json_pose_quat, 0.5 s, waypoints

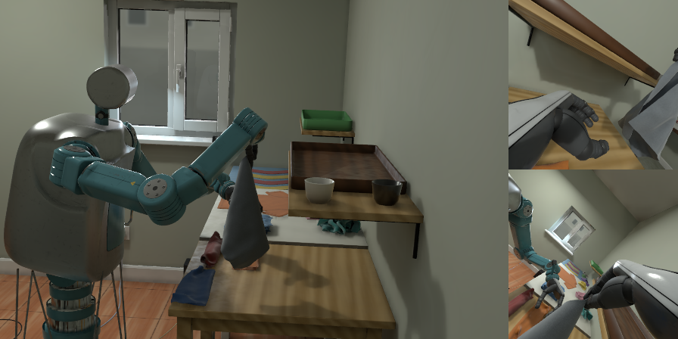R 538 -72 392, 3 53 -85, 4 85 53, 0, tips 13 42 126, 20 50 125, 4 48 126. L 516 93 182, -1 -93 -37, -100 3 -5, 37, tips 15 -21 124, 21 -73 126, 4 -73 126. Base. Camera 614 -1772 710, -4 98 -21, 100 4 4
{"right": {"position": [0.538, -0.072, 0.392], "rotation": [0.009, 0.025, 0.961, 0.276], "gripper": 0.000, "thumb": [0.013, 0.042, 0.126], "index": [0.020, 0.050, 0.125], "middle": [0.004, 0.048, 0.126]}, "left": {"position": [0.516, 0.093, 0.182], "rotation": [0.387, 0.569, -0.603, 0.405], "gripper": 0.037, "thumb": [0.015, -0.021, 0.124], "index": [0.021, -0.073, 0.126], "middle": [0.004, -0.073, 0.126]}, "base": [0.000, 0.000, 0.000]}

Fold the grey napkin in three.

{"right": {"position": [0.538, -0.073, 0.392], "rotation": [0.010, 0.032, 0.961, 0.275], "thumb": [0.017, 0.067, 0.116], "index": [0.019, 0.034, 0.119], "middle": [0.005, 0.041, 0.122]}, "left": {"thumb": [0.015, -0.020, 0.125], "middle": [0.004, -0.072, 0.126]}}
